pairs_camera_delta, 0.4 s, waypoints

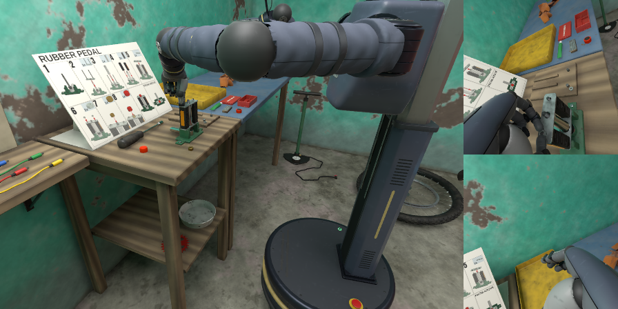R -9 -475 1086, -76 65 -5, -47 -49 73, 96, tips 15 -12 123, 21 106 124, 4 106 125, -13 107 122, -28 104 102. L -157 -153 845, -3 88 47, 16 47 -87, 1, tips 17 -35 106, 19 -56 108, 7 -45 62, -10 -43 56, -22 -42 51. Base. Camera 1190, 3 -88 -48

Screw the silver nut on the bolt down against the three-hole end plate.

R: position x=+0 y=+0 z=+0 | L: position x=+0 y=+1 z=-2 rotation rx=+0.8 ry=-25.6 rz=-13.5 grip=+5 thumb thumb_x=+0 thumb_y=+3 thumb_z=+0 index index_x=+0 index_y=-4 index_z=+0 middle middle_x=+0 middle_y=+0 middle_z=+0 ring ring_x=+0 ring_y=+0 ring_z=+0 little little_x=+0 little_y=+0 little_z=+0 | base forward=+0 left=+0 turn_left=+0.0
